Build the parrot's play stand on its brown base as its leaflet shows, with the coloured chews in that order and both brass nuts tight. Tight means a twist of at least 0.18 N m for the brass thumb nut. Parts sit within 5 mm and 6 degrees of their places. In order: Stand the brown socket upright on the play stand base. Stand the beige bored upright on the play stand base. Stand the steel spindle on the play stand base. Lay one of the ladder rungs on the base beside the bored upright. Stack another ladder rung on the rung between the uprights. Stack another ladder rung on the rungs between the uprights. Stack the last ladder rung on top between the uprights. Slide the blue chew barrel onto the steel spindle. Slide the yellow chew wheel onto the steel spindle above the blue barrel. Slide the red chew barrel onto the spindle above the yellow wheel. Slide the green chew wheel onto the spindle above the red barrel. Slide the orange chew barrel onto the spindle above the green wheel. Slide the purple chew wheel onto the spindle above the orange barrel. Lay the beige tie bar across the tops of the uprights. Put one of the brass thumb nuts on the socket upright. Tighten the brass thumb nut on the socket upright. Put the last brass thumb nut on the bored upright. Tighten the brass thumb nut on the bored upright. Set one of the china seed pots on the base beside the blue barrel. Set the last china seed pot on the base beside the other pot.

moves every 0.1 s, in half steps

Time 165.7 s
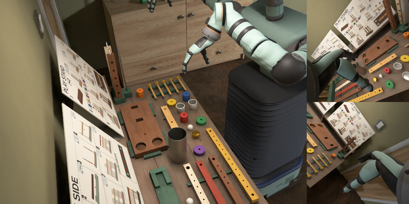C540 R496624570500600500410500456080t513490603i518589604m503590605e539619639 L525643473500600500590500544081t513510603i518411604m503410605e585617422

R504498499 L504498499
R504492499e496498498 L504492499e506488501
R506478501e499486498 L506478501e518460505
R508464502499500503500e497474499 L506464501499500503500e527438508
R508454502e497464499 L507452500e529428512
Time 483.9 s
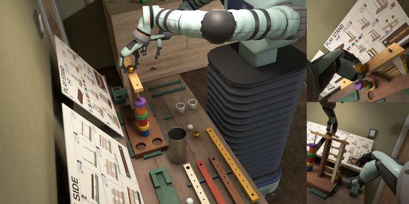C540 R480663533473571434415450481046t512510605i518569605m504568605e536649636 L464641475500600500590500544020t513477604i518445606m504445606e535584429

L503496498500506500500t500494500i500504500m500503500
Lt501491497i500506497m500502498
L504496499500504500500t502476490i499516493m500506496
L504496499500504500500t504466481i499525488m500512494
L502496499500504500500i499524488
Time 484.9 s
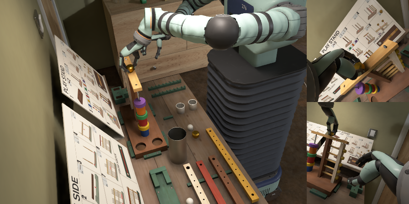C540 R480663533473571434415450481046t512510605i518569605m504568605e536649636 L464641475499600499597501525008t515469602i518448605m503449604e537586425

L503496498501534497500
L503496498501534497500
L504496499502532499500t499471484
L504496499503532498500
L504496499503532498500
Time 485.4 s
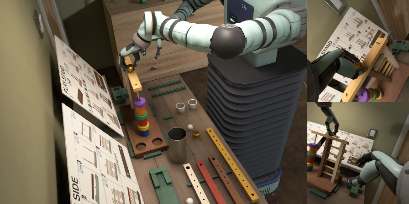C540 R480663533473571435415450481046t512510605i518569605m504568605e536649636 L464641474499600499600501495007t519469602i518448605m503451603e540591420

L504496499502520499500
Lt495472484i499526487m501508496
hold
L504496502502502496500t493472485i499526487
hold
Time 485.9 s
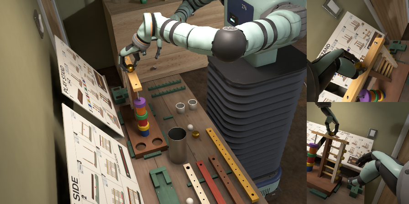C540 R480663533473571435415450481046t512510605i518569605m504568605e536649636 L464641474499600499599501489006t520469602i517448605m503452603e540592418

hold
R515504476507494500500t500498500i500502500m500502500 L504496499t497478490i499521491m501506497
R527514450513488498500 Lt497492497i500507498m501502499
R535522430519484499500 Lt500501500i499499500m500499500
R542526416523482499500 Li497498500m500499500
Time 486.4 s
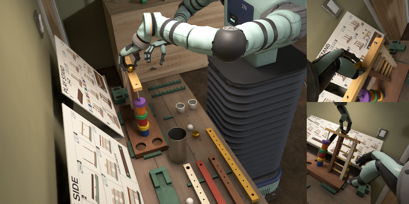C540 R486668521479578441418453468049t512508605i518570605m503570605e530653629 L464641474500600499599500489009t521470603i519446605m502451603e540592419

R546528411525480498500e437526422 Lt499502500i499499500m500498500
R548528410525478498500e440522415 Lt499502500i499498500m500497500
R547528408528478498500e445522404 Lt498506501i499495500m500493501
R548528407528478498500e452518397 Lt495515501i499488500m500485501
R549528409525478498500e460512394 Lt493517501i500490500m501483501
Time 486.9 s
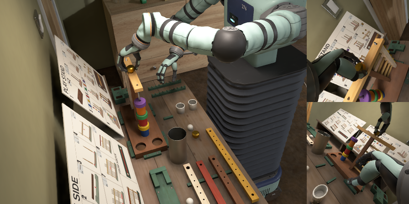C540 R499677497490591459426465442049t512508605i518570605m503570605e516661604 L464641474500600500599500488030t517481604i518437605m502439604e540592419

R549528409525478498500 L503496501t495510501i500495500m501491501
R548528410525478498500 L503478501
R547528408525478498500 L504460499t499500500m500502500
R547528408525478498500e486486386 L513458494m500501500
R548528410525478498500e492480387 L524466486501500502500
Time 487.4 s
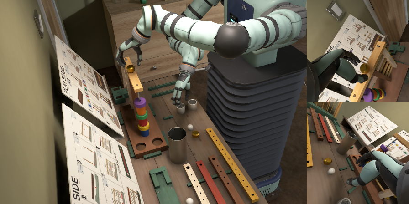C540 R512687472497598481440483422049t512508605i518570605m503570605e511661573 L466634473500600500599500488040t513487604i518434605m503434605e541589418

R547528413525480498500e503478390 L543488474504500502500t499500500
R545528417522482497500e512476396 L559508463505502504500
R538530428518484498500 L576518451505502504500
R529536447513488498500 L587524444507502503500
R518540469507492500500 L592526443508502504500
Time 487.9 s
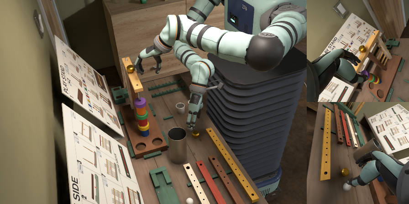C540 R522697453500600500452500412049t512508605i518570605m503570605e514656548 L485638461496600505599505487041t513487604i518434605m503434605e558590403

R508542487503496501500 L593526445508502504500e605508444
R502524499 L591526446507502503500e610500455
R499506503499500498500 L591526446507502503500
L593526445507502503500
L592528443508502502500
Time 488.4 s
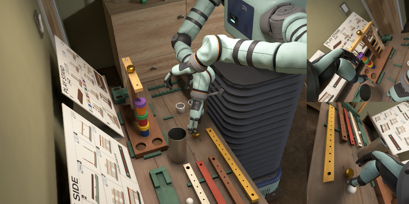C540 R523702452500600501454501411049t512508605i518570605m503570605e516657546 L509646445491599512598511486041t513487604i518434605m503434605e590590392

L593532445509502503500
L592536447511502505500
L592542450512504507500
L586544456512504507500
L567534467509502506500
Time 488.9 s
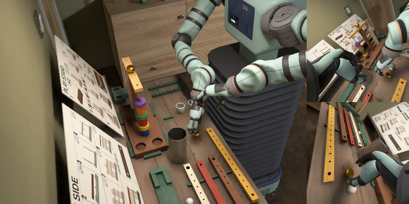C540 R523702452500600500454501411049t512508605i518570605m503570605e516657546 L533656432485596523597519485041t513487604i518434605m503434605e620583397

L546524476507502503500
L537520480506500501500e527502511
L536518478504500502500e540518509
L538518482505502504500
L545522481505504504500
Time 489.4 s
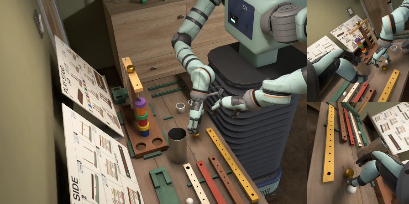C540 R523702452500600500454501411049t512508605i518570605m503570605e516656546 L543662426482595527596522486041t513487604i518434605m503434605e632584401

L540520485505504504500
L523510494504502502500
hold
hold
hold
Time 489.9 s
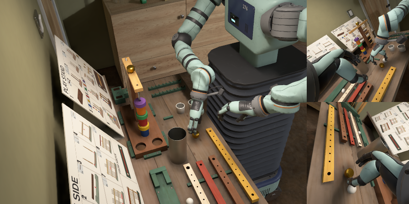C540 R523702452500600500453501411049t512508605i518570605m503570605e516656546 L548665424481593530596525485041t513487604i518434605m503434605e638590403

hold
hold
hold
hold
L499496503
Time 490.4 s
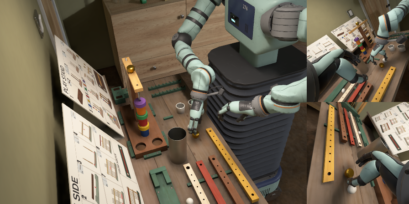C540 R523702452500600500454501411049t512508605i518570605m503570605e516656546 L548665424481593530596524485041t513487604i518434605m503434605e638590403

L498496504
L499496506
hold
hold
R501508502t500502500i500498500m500499500 Lt500502500i500498500m500498500
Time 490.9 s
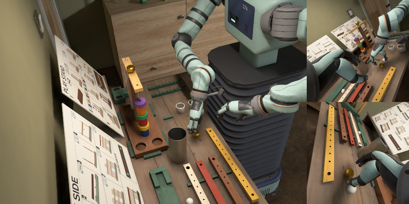C540 R523702452500600500453501411049t512508605i518570605m503570605e516656546 L547665424481593530596524485041t513487604i518434605m503434605e638590403

R501518502t500505500i500495500m500495500 Lt500503500i500497500m500497500
R499522503i500495500
R499520503t500505500i500495500m500495500
R499520503t500504500i500495500m500496500
R498518501t500504500i500495500m500496500
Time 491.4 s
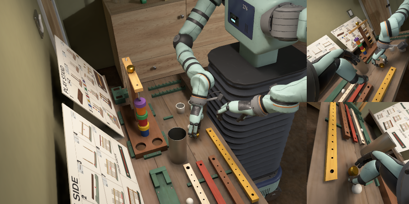C540 R522708452500600500453501411037t513514605i518564605m504564605e518658546 L547665424481593530596524485046t512490604i518431605m503431605e638590403

R499510503t500504500i500495500m500496500
Rt500504500i500495500m500496500
R501498502t500505500i500495500m500496500
Rt500505500i500495500m500496500
Rt500505500i500495500m500496500
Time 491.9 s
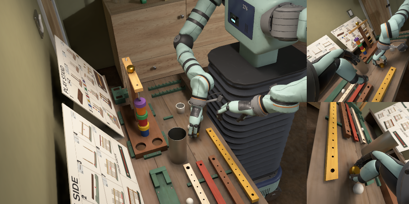C540 R522710452500600500454501411023t513521605i518556605m504557605e518658546 L547665424481593530596524485046t512490604i518431605m503431605e638590403

Rt500505500i500495500m500496500
Rt500500499i500499500m500496500
Rt500503499i500498499m499500500
Rt501510497i499494498m500499499
Rt501516496i499491497m500498498
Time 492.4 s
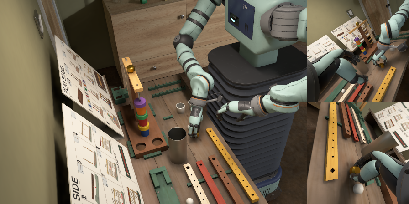C540 R522710452500600500454501411018t513524604i518553605m503556605e518658546 L547665424481593530596524485046t512490604i518431605m503431605e638590403

Rt501516496i499490497m501496498
R501492502t501510498i500493498m500495499
R501472502t500503499i500495499m500496499
R499448506
R493430512500496500500t500504499e471478507
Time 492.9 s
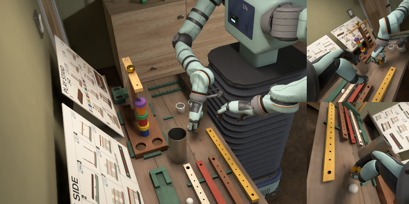C540 R522702453501600500454500411012t513527603i518550605m503554604e517657546 L547665424481593530596524485046t512490604i518431605m503431605e638590403

R485420520500490500500t501508498i500495498m500496499e458468514
R471420532500480500500t501509498i500494498
R460422544500474500500t501511497
R453424551500470500500i499493498m501496498
R450424555500468500500t501511497i499492498m501495498
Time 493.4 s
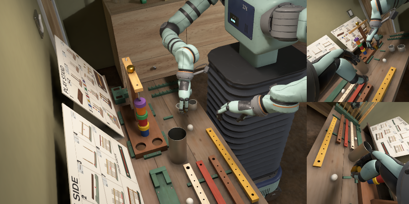C540 R512682463500600500474500403011t513528603i518550605m503553605e503648556 L547665424481593530596524485046t512490604i518431605m503431605e638590403

R449426556500466500500
R447426557501466502500
R445426554500468500500
R441428552502468499500 L499496506
R436430548502468499500 L482494520501498504500
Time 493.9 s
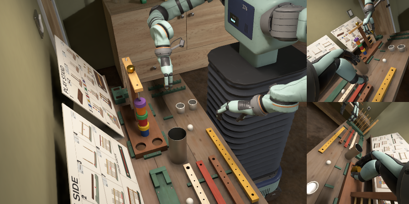C540 R496663477499600500504500400011t513528604i517549605m504553605e493633571 L547665425480593530596525485046t512490604i518431605m503431605e638590403

R435436544500470500500 L467492534501496509500
R447450533500478500500 L466494535501494509500
R464466522500486500500 L474496530
R474474515500490500500 L476494526500496507500e466496485
R476476514500490500500 L477490527501496509500e454484485
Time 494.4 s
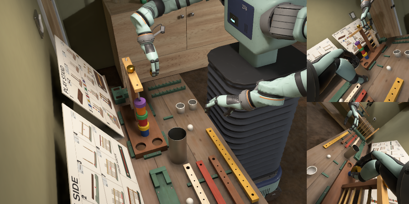C540 R485652483500600500521500402011t513528604i517549605m504553605e490625575 L537664433472591530594532490046t513490604i518431605m503431605e629590398

R476476514500490500500 L477488530503498508500
R467470520500488500500 L469494536503496508500
R448456530502482499500 L446492553502494513500e401494475
R431444537500476500500 L433490569501492516500e373506477
R425438539500474500500 L428490575502490518500e360514486
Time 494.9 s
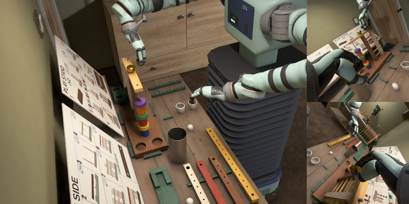C540 R473643489500600500535500406011t513528604i517549605m504553605e488619575 L526662444463588530591540494046t513490604i518431605m503431605e606587392

R431440537501474502500 L428490575503490519500e352514499
R446452531501478502500 L430490571502492518500
R459466525501484502500 L438490566502492518500
R473492518501488502500 L450492555503492515500
R485506510 L465492538501494509500
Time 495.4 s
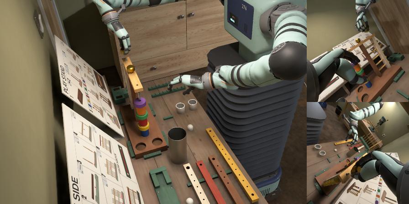C540 R458633496500600500552500415011t513528604i517549605m504553604e488609568 L507661461448580530584554503046t513490604i518431605m503431605e572593396

R494506506500498500500 L483494518
L497496507499500503500
hold
hold
R503496501
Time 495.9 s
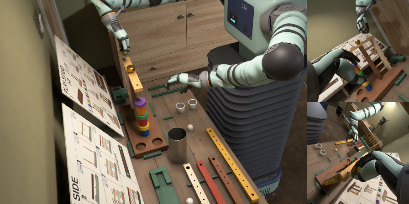C540 R457634496500600500553500415011t513528604i517549605m504553604e488609568 L504660464446579529583555504046t513490604i518431605m503431605e568594397

hold
hold
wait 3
R504496502 L503496501
hold
hold
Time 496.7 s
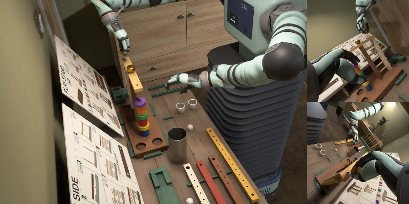C540 R457634496500600500553500415011t513528604i517549605m504553604e488609568 L504660463446579529583555504046t513490604i518431605m503431605e568594397

R506504506490500507500
R510510508479500512500
R509512510476500514500 L502498503
R508512509479500512500
R506510506487500506500
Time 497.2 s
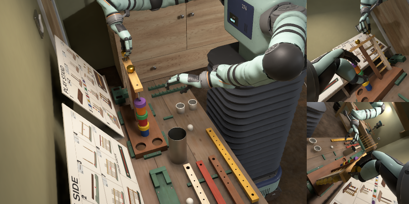C540 R458637497491598485553492416011t513528604i517549605m504553604e488618577 L504660463446579529583555504046t513490604i518431605m503431605e569594397

R502508503495500503500t501508498i500493497m500495498
R501508502t501506499i500495498m500496498
R503506501502500499500
R502504499510500493500m500497499
R500502500518500488500t501508498
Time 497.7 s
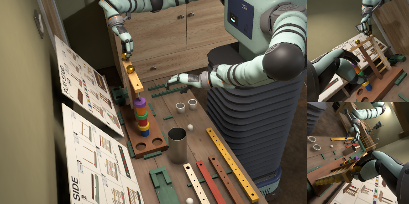C540 R459640497491599486553492416010t513527604i518548604m504552604e488619577 L504660463446579529583555504046t513490604i518431605m503431605e568594397

R499502498523500487500
R501500497521506488500t501508497i500496499m500496499
R503498498513546491500t500508497m500495498
R504496499505588497500t499501500i500499500m500497499
R507496503501606502500m500496498
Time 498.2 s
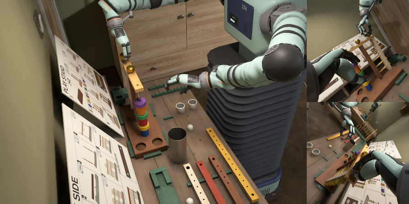C540 R458641496500600501522501402003t514532603i518544603m503552604e488615578 L504660463446579529583555504046t513490604i518431605m503431605e568594397

R506494501498610501500t498501500i500499500m500495499e502488557
R503496498498610501500t499504499
R502496496498610501500t499506498i499497499m501495498
R501496494498610501500t499508498e497462481
R499496496498610501500t501509496m501498499
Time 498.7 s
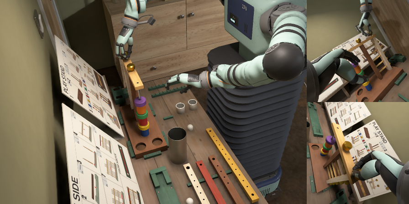C540 R459641496501600501427502432000t513534603i517543603m504549603e487607584 L504660463446579529583555504046t513490604i518431605m503431605e569594397

R499496498499610503500t501509497i500496499m500497500
R500496500501610502500
R500496500501608502500
R498496501501608502500t501508497i500494497m500498499
R499496503503610501500i500494498m500497499
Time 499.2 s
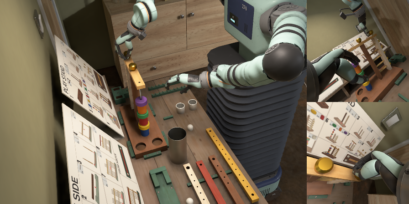C540 R458641495501600499402501518000t513536602i517543604m504548604e489593563 L504660463446579529583555504046t513490604i518431605m503431605e568594397

R502496503503602501500
R504494502501564502500
Rm500497499
Ri499493497
hold
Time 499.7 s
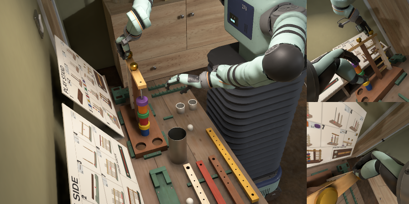C540 R457640495500600500429500570000t512537602i518543604m504547604e494586550 L504660463446579529583555504046t513490604i518431605m503431605e568594397

Rm500497499
R504494502t502506498i499495498m500498500e502492496
R506486506502498499500t501498500i500503500m500504500e506484501
R510480508500480500500t501486502i500513501m500511501e498480516
R507486507500438500500t500481502i500518501m500514500e481498558
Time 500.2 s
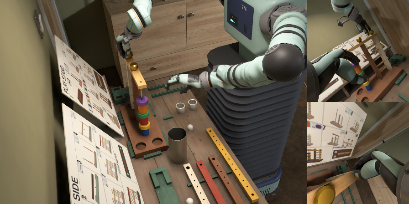C540 R458639495500600500425500566004t513533603i518547604m504552605e495583552 L504660463446579529583555504046t513490604i518431605m503431605e569594397

R504494507499406498500m500511500
R503494508499394498500m499507500e466564600
R500496507497390499500m500502500
R499496506497390499500m500499500
R499498503498392501500
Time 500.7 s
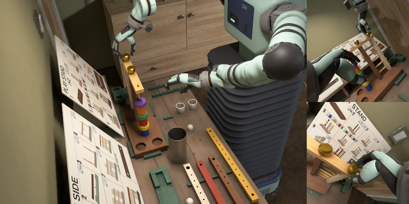C540 R458638496501600501401501485032t512518604i518562605m504563605e488597577 L504660464446579529583555504046t513490604i518431605m503431605e568594397

R499498503498392501500
R501498504498390501500
R499498506497390499500
R498498504497390499500
R498498501497390499500
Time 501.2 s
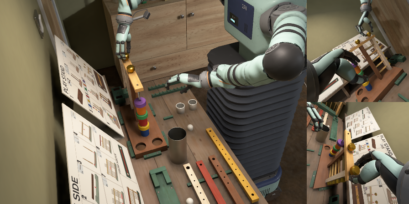C540 R458638497499600501472501404032t512517604i518562605m504562605e488609586 L504660463446579529583555504046t513490604i518431605m503431605e569594397

R500498500499392498500
R500498500499392498500
R502498499498408501500
R504498499498450501500
R504496502500484500500
